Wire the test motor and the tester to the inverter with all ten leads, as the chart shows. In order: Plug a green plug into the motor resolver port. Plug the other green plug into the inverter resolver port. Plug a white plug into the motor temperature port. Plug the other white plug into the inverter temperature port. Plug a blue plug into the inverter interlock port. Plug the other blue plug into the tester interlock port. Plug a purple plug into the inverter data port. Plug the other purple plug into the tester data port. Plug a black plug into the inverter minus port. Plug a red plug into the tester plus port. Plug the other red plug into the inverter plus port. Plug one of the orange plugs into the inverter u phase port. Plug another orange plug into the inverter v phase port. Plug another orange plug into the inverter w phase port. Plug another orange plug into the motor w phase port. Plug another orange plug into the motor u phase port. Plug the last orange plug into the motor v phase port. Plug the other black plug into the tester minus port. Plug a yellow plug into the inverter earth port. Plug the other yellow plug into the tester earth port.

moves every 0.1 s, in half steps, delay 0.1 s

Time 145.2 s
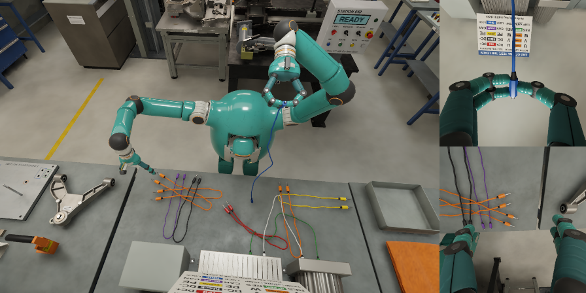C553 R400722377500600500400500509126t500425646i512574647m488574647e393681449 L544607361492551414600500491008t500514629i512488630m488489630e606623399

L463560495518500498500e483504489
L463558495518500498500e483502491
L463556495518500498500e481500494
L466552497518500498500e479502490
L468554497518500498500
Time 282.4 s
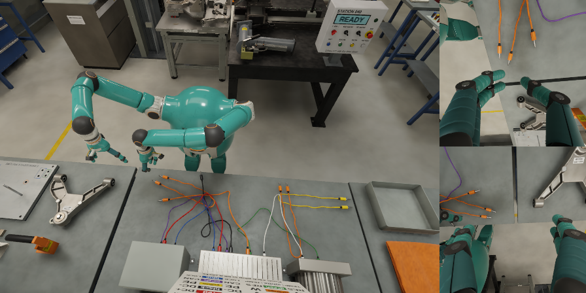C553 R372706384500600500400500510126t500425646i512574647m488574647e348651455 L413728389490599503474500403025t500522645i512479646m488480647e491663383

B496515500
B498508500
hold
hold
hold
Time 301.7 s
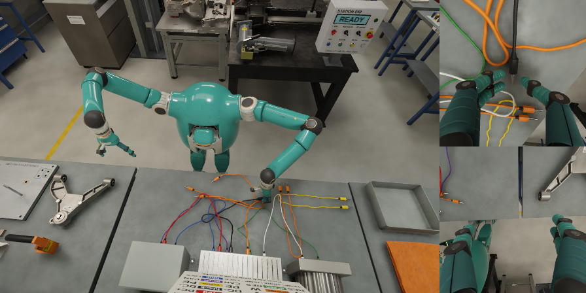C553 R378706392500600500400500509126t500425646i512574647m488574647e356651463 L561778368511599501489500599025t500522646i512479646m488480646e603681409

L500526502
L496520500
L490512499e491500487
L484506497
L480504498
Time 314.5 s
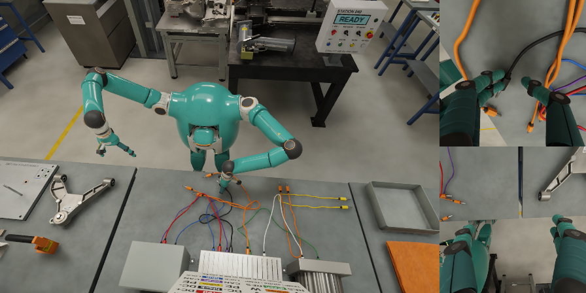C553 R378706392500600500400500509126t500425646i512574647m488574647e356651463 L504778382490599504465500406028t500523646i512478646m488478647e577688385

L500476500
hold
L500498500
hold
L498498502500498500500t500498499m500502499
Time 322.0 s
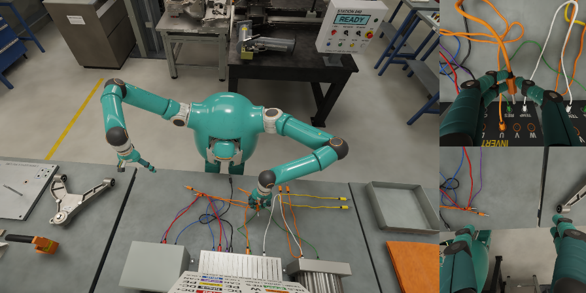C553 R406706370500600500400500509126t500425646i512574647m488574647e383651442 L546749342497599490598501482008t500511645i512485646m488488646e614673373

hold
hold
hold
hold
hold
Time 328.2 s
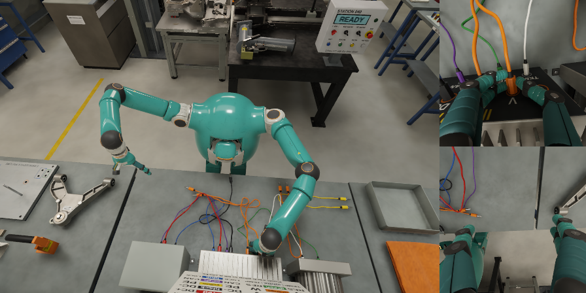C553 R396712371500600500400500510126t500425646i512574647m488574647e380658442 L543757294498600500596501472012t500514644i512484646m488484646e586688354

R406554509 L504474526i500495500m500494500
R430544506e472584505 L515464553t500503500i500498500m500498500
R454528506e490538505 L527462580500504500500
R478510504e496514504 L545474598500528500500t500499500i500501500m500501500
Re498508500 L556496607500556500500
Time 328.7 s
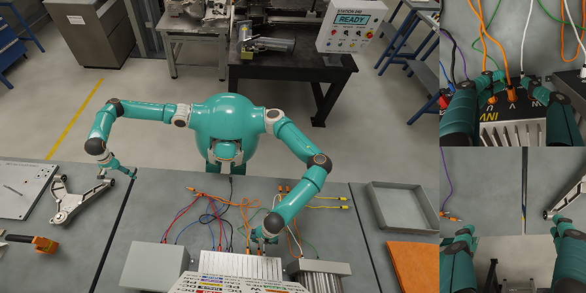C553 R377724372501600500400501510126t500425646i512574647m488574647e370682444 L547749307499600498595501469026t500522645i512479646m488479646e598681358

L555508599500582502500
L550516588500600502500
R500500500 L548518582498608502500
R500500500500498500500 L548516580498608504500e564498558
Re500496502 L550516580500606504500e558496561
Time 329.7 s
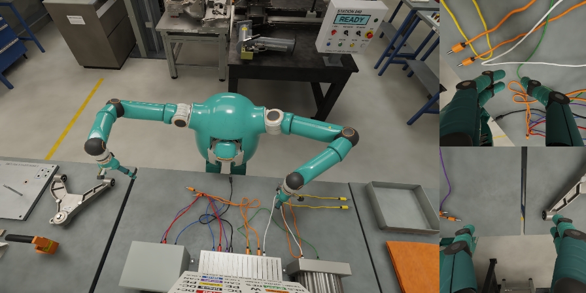C553 R377724372500600500400500509126t500425646i512574647m488574647e370683444 L574756354494600504444500417025t500522646i512480646m488479646e635678391

L543534578502608504500
L541538575502604502500
L537548573504586502500
L534554569502562500500
L525546552500534500500
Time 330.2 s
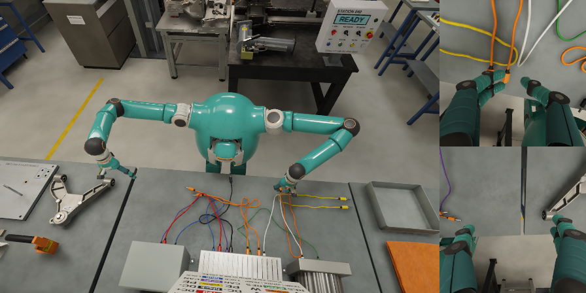C553 R377724372500600500400500509126t500425646i512574647m488574647e370682444 L585768374499599510400500493025t500522646i512480646m488479646e642679405

L513530533
L507516515
L502506504
hold
hold
hold
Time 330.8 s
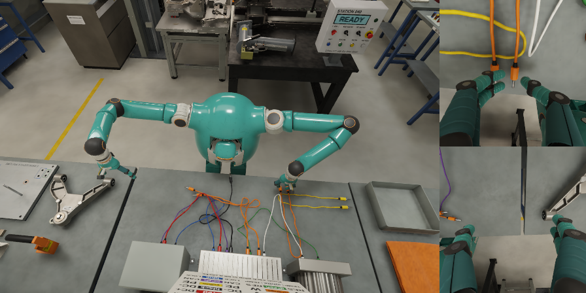C553 R377724372500600500400500509126t500425646i512574647m488574647e370682444 L588773381500600510400500502025t500522646i512480646m488479646e644679409

L500500500
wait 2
L498514500502502500500
L494526501502504500500
L494534501
L496534500500502500500
L498530500e496512482
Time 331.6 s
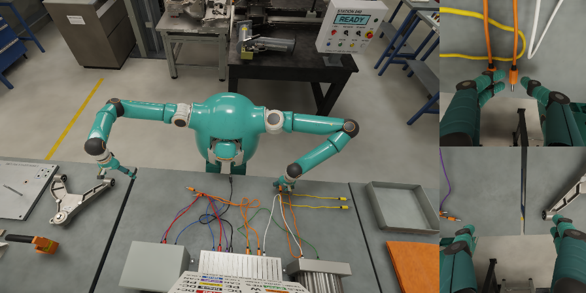C553 R377724372500600500400500509126t500425646i512574647m488574647e370682444 L587778381500599511400500504025t500522646i512480646m488479646e643682406

L500522500e497504486
hold
L500504500
hold
hold
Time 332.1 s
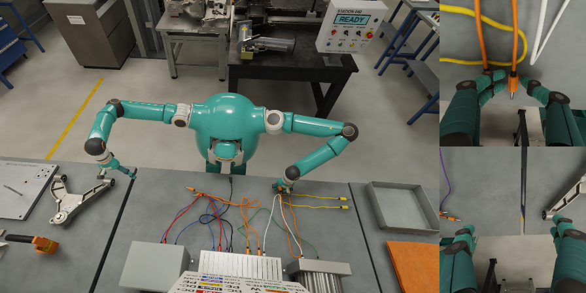C553 R377724372500600500400500509126t500425646i512574647m488574647e370683444 L587783381501599511400500505025t500522646i512480646m488479646e642684403

L500500500
hold
Lt500497500i500501501m500502501
L500502500t500494500i500504501m500504501
L500504500m500505500
L500506500t500494500i500505500m500506500
L498508500t500494500i500506500m500506500
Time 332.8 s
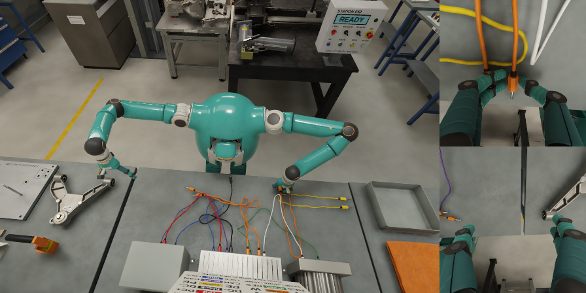C553 R377724372500600500400500509126t500425646i512574647m488574647e370683444 L587783381501599511400500505018t500517646i512481647m488482647e642684403

Lt500499500m500501500
Li500505500
L498504500t500495498i500502499m500505498
L498502500t500485494i500508497m500512496
L498498500t500477489i500514494m500518493
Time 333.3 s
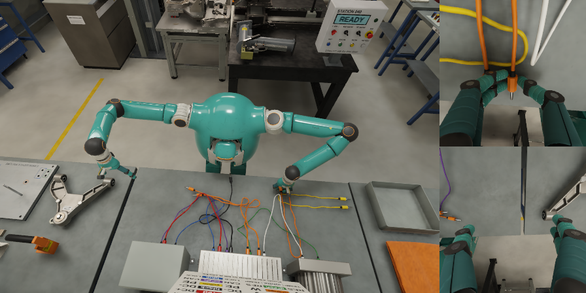C553 R377724372500600500400500509126t500425646i512574647m488574647e370683444 L587783381501599511400501504014t500515646i512484647m488484647e642684403

L498492500t500476487i500517493m500520491
L500480500502500502500t500481491i500514495m500517493
L500466498506500499500t500485493i500511496m500515494
L500454496512500499500
L499444492516500499500i500512496
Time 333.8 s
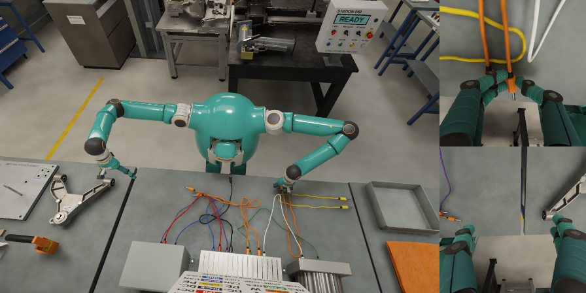C553 R377724372500600500400500509126t500425646i512574647m488574647e370683444 L587779381501599513400500505009t500512645i512485646m488485647e642682404

L501438490518500498500
L501434490520500498500t500482491i500514495m500517493
L499424490518484494500t500480490i500515494m500518492
L499412488515462491500t500478488i500517493m500520491
L501406486509442487500
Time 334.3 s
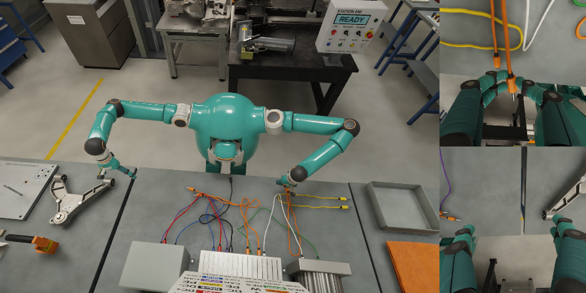C553 R377724372500600500400500509126t500425646i512574647m488574647e370683444 L587761379502596528400502500009t500512645i512485646m488485647e641678404

L501406486503426484500
L499408486500416480500
L499408486500414480500
L499406484500416480500
L499406484500416480500t500480490i500515494m500518492
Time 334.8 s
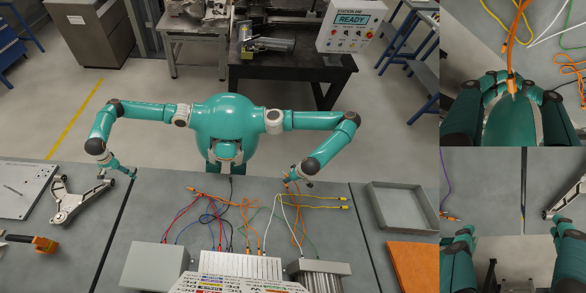C553 R377724372500600500400500509126t500425646i512574647m488574647e370683444 L587735375495595529424515437009t500511645i512485646m488485647e642672410

L499408486498418480500t500478489i500517493m500520492
L499412486498424482500
L499430488501446488500
L499452492501472494500m500520491
L500476496t500479489i500516493
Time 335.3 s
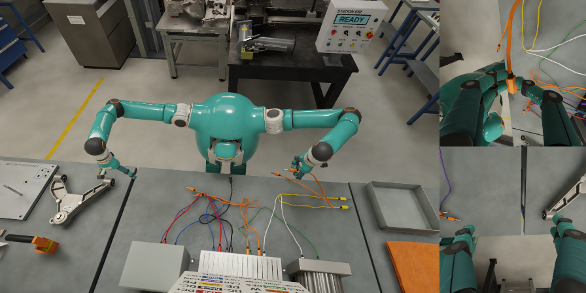C553 R377724372500600500400500509126t500425646i512574647m488574647e370683444 L586711371491597523485522404009t500511645i512485646m488485647e641669411

Lt500485493i500512496m500515494
hold
hold
Li500512495
hold
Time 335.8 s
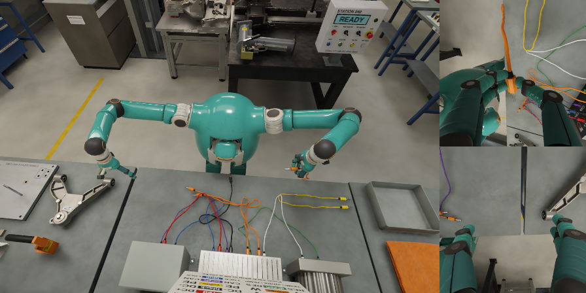C553 R377724372500600500400500509126t500425646i512574647m488574647e370683444 L586708371491597523489522403009t500512645i512485647m488485647e641669410

hold
hold
hold
hold
hold
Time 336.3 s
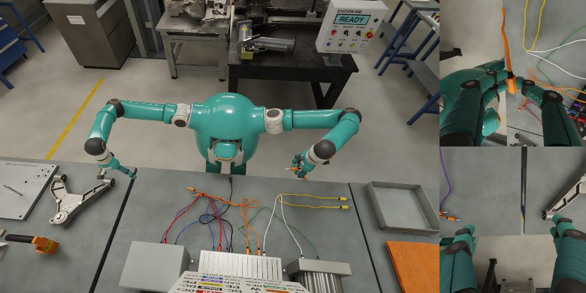C553 R377724372500600500400500509126t500425646i512574647m488574647e370683444 L586709371491597523489522403009t500512645i512485646m488485647e641669410

Lt500483492i500513495m500516494
Lt500484492i500512495m500515494
hold
Lt500483492i500513495m500516494
Lt500484493i500512495m500515494
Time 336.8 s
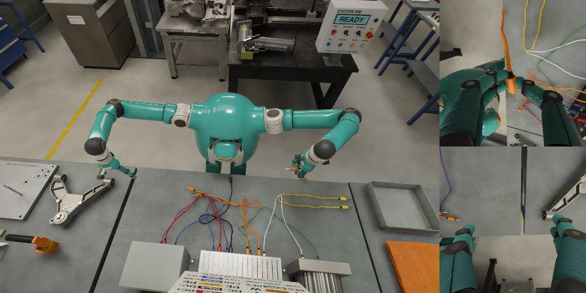C553 R377724372500600500400500509126t500425646i512574647m488574647e370683444 L586709371491597523489522403009t500512645i512485646m488485647e641669410

hold
Lt500483492i500513495m500516494
Lt500484492i500512495m500515494
Lt500483492i500513495m500516494
Lt500484492i500512495m500515494
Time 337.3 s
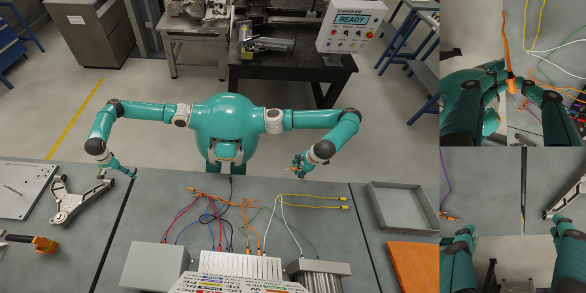C553 R377724372500600500400500509126t500425646i512574647m488574647e370683444 L586709371491597523489522403009t500512645i512485646m488485647e641669410

hold
Lt500483492i500513495m500516494
Lt500484492i500512495m500515494
hold
Lt500483492i500513495m500516494
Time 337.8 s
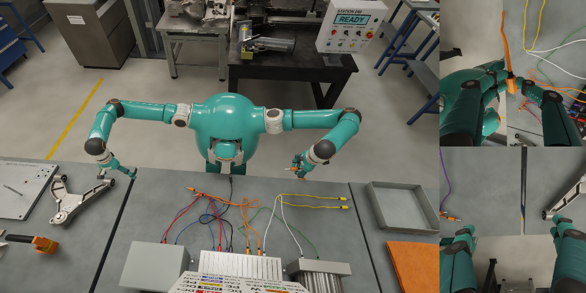C553 R377724372500600500400500509126t500425646i512574647m488574647e370683444 L586709371491597523489522403009t500512645i512485646m488485647e641669410

Lt500484492i500512495m500515494
hold
Lt500483492i500513495m500516494
Lt500484493i500512495m500515494
hold
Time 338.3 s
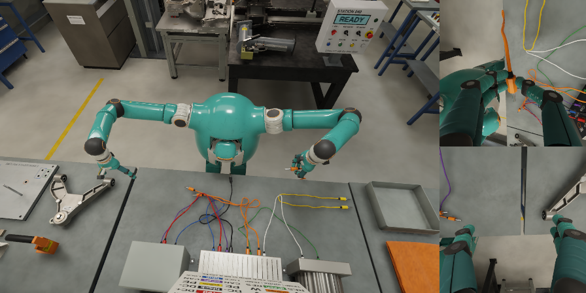C553 R377724372500600500400500509126t500425646i512574647m488574647e370683444 L586709371491597523489522403009t500512645i512485646m488485647e641669410

Lt500483492i500513495m500516494
Lt500484492i500512495m500515494
hold
Lt500483492i500513495m500516494
Lt500484492i500512495m500515494
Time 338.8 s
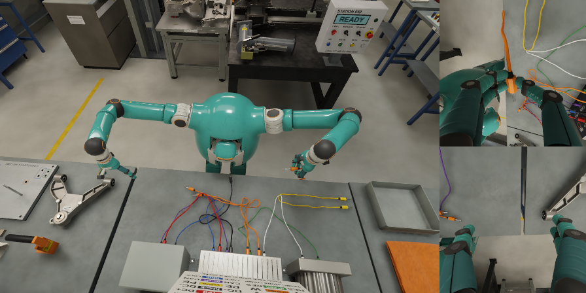C553 R377724372500600500400500509126t500425646i512574647m488574647e370683444 L586709371491597523489522403009t500512645i512485646m488485647e641669410

hold
Lt500483492i500513495m500516494
Lt500484492i500512495m500515494
hold
Lt500483492i500513495m500516494
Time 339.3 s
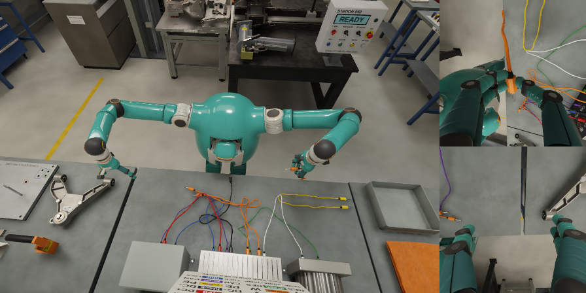C553 R377724372500600500400500509126t500425646i512574647m488574647e370683444 L586709371491597523489522403009t500512645i512485646m488485647e641669410

Lt500484493i500512495m500515494
hold
Lt500483492i500513495m500516494
Lt500484492i500512495m500515494
Lt500483492i500513495m500516494
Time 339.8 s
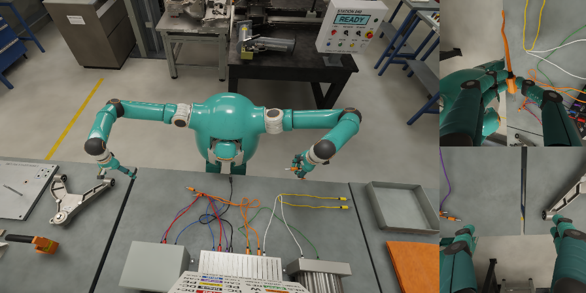C553 R377724372500600500400500509126t500425646i512574647m488574647e370683444 L586709371491597523489522403009t500512645i512485646m488485647e641669410

Li500512495
Lt500484492m500515494
hold
hold
hold
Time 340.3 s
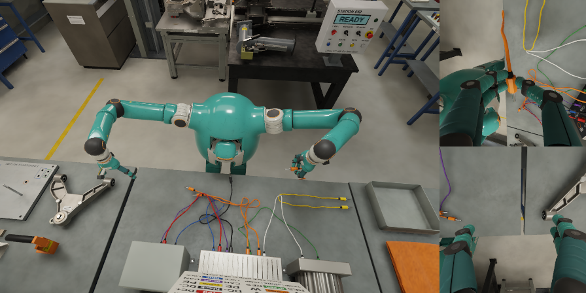C553 R377724372500600500400500509126t500425646i512574647m488574647e370683444 L586709371491597523489522403009t500512645i512485646m488485647e641669410

Lt500483492i500513495m500516494
hold
Lt500484493i500512495m500515494
hold
Lt500483492i500513495m500516494 E507498
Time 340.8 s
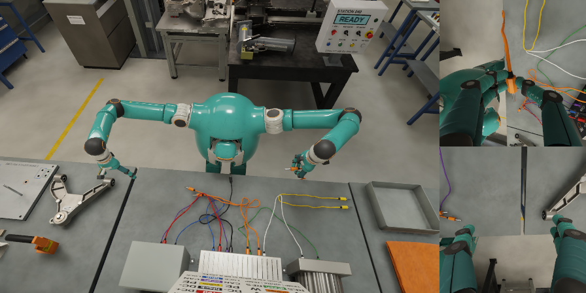C553 R377724372500600500400500509126t500425646i512574647m488574647e370683444 L586709371491597523489522403009t500512645i512485646m488485647e641669410

E529493
E561485
E594477
E618472
E625470
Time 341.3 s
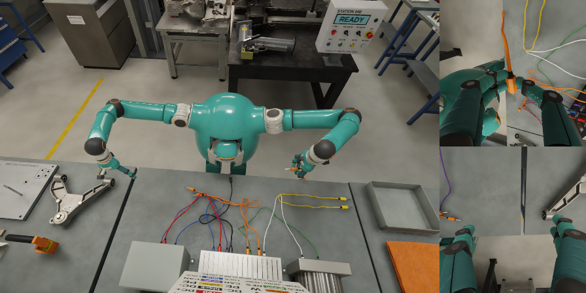C553 R377724372500600500400500509126t500425646i512574647m488574647e370683444 L586709371491597523489522403009t500512645i512485646m488485647e641669410

E616472
E590478
E554487
hold
hold
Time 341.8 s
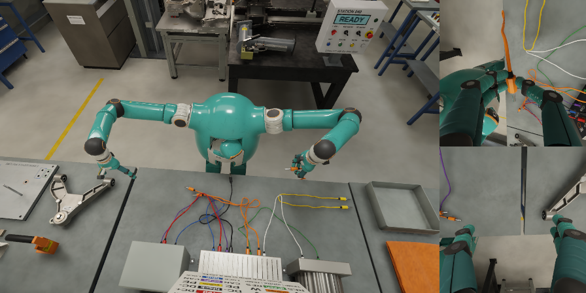C553 R377724372500600500400500509126t500425646i512574647m488574647e370683444 L586709371491597523489522403009t500512645i512485646m488485647e641669410

hold
hold
hold
hold
hold
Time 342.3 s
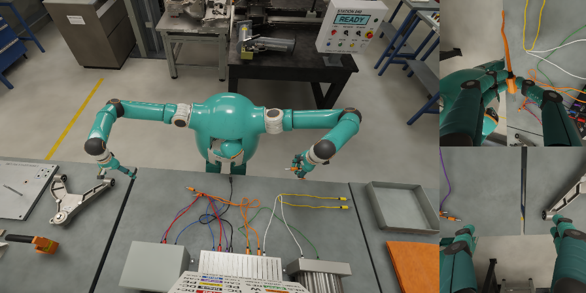C553 R377724372500600500400500509126t500425646i512574647m488574647e370683444 L586709371491597523489522403009t500512645i512485646m488485647e641669410

Lt500484492i500512495m500515494
hold
Lt500483492i500513495m500516494
Lt500484492i500512495m500515494
hold
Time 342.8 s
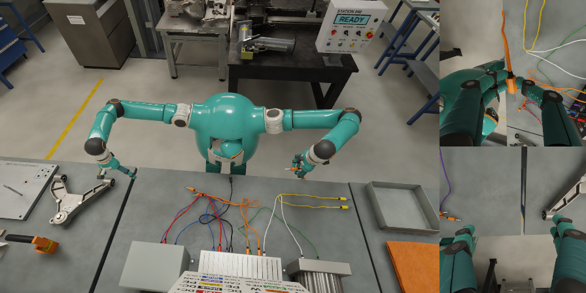C553 R377724372500600500400500509126t500425646i512574647m488574647e370683444 L586709371491597523489522403009t500512645i512485646m488485647e641669410

Lt500483492i500513495m500516494
Lt500484493i500512495m500515494
hold
Lt500483492i500513495m500516494
Lt500484492i500512495m500515494
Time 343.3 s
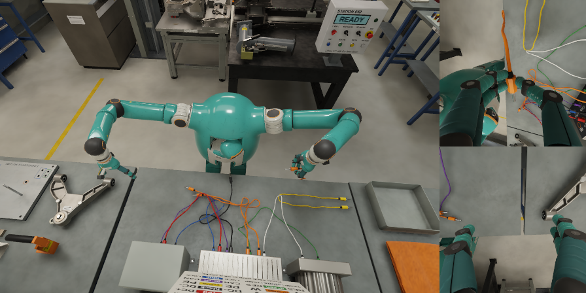C553 R377724372500600500400500509126t500425646i512574647m488574647e370683444 L586709371491597523489522403009t500512645i512485646m488485647e641669410

hold
Lt500483492i500513495m500516494
Lt500484492i500512495m500515494
hold
Lt500483492i500513495m500516494
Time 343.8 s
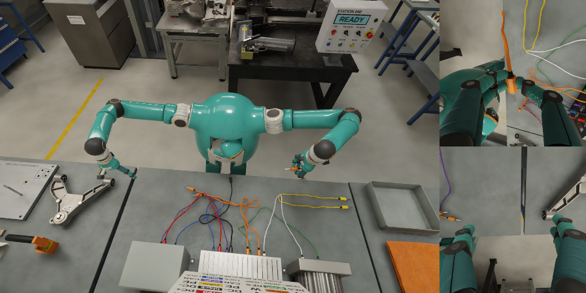C553 R377724372500600500400500509126t500425646i512574647m488574647e370683444 L586709371491597523489522403009t500512645i512485646m488485647e641669410

Lt500484493i500512495m500515494
hold
Lt500483492i500513495m500516494
Lt500484492i500512495m500515494
hold
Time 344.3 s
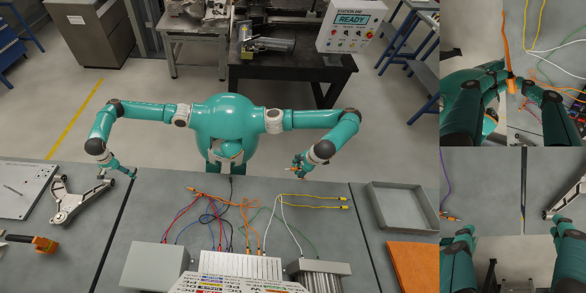C553 R377724372500600500400500509126t500425646i512574647m488574647e370683444 L586709371491597523489522403009t500512645i512485646m488485647e641669410

Lt500483492i500513495m500516494
Lt500484492i500512495m500515494
hold
hold
Lt500484493
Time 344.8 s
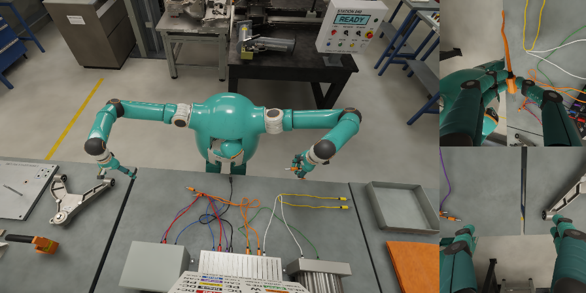C553 R377724372500600500400500509126t500425646i512574647m488574647e370683444 L586709371491597523489522403009t500512645i512485646m488485647e641669410

hold
hold
hold
hold
hold
